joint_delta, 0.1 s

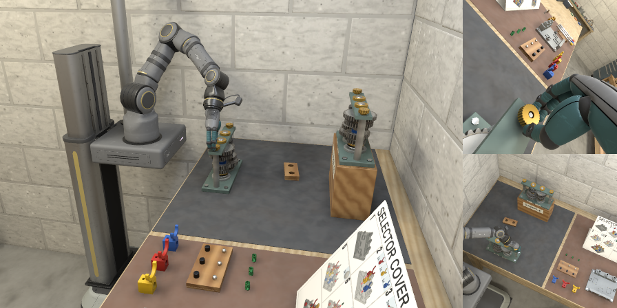R joints 115 -40 89 123 8 43 63, 386 -172 986, -1 0 -100, 1 -100 0, 16, tips 13 25 103, 18 57 105, 5 50 104. Torso joints 555. Base. Camera 681 -1293 1478, -19 89 -41, 98 21 0

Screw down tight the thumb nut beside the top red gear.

R530467520467519549546485t509536480i498474489m499487493 B500500500
